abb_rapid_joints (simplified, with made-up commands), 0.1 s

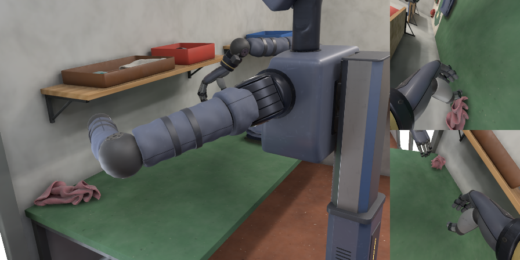R joints 100 57 -89 125 78 -64 38, 471 -139 293, 0 -1 -100, 82 57 0, 41, tips 15 19 124, 22 75 125, 4 75 125, -13 76 122, -28 77 109. L joints 63 64 -71 97 101 -49 -70, 561 267 150, 39 4 -92, -9 100 0, 31, tips 15 -24 124, 21 -70 125, 4 -70 125, -12 -71 122, -28 -72 109. Torso joints 729. Base. Camera -365 957 647, 62 -72 -32, -77 -63 -5
T_ROB_R: MoveAbsJ [100.4,57.0,-89.4,125.4,77.8,-64.3,38.1], v10, fine, tool0;
T_ROB_R: g_MoveTo 41.3;
T_ROB_R: Set_thumb [15.0,18.6,124.0];
T_ROB_R: Set_index [21.5,74.7,125.5];
T_ROB_R: Set_middle [4.1,75.1,125.3];
T_ROB_R: Set_ring [-12.7,75.6,121.8];
T_ROB_R: Set_little [-27.8,77.4,109.3];
T_ROB_L: MoveAbsJ [63.4,63.9,-70.9,97.5,100.8,-49.2,-69.9], v10, fine, tool0;
T_ROB_L: g_MoveTo 30.6;
T_ROB_L: Set_thumb [15.2,-24.2,124.0];
T_ROB_L: Set_index [20.9,-69.8,125.3];
T_ROB_L: Set_middle [4.0,-69.8,125.1];
T_ROB_L: Set_ring [-12.3,-70.6,121.7];
T_ROB_L: Set_little [-27.8,-72.4,109.4];
Set_torso [729.3];
Set_base [0.0,0.0,0.0];

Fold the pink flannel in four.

T_ROB_R: g_MoveTo 41.6;
T_ROB_R: Set_thumb [15.1,18.3,124.0];
T_ROB_R: Set_index [21.5,74.7,125.4];
T_ROB_R: Set_ring [-12.7,75.7,121.8];
T_ROB_R: Set_little [-27.8,77.6,109.3];
T_ROB_L: MoveAbsJ [61.1,62.2,-70.6,94.7,100.5,-46.0,-75.4], v150, fine, tool0;
T_ROB_L: g_MoveTo 27.6;
T_ROB_L: Set_thumb [15.2,-28.2,124.0];
T_ROB_L: Set_index [20.9,-67.8,125.3];
T_ROB_L: Set_middle [4.0,-68.8,125.1];
T_ROB_L: Set_little [-27.8,-72.2,109.3];
Set_base [0.1,0.0,0.0];
